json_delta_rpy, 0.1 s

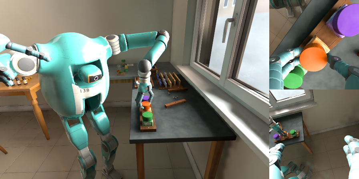R 319 -265 427, 57 52 -64, 59 -80 -13, 126, tips 0 -75 146, 12 74 147, -12 74 147. L 334 224 85, 0 0 -100, 13 99 0, 47, tips 0 32 145, 12 -31 147, -12 -33 146. Base. Camera 828 -333 523, -66 63 -41, 71 70 -5

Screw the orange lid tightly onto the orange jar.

{"left": {"position": {"x": 0.0, "y": 0.0, "z": 2.0}, "grip": 0.25}}
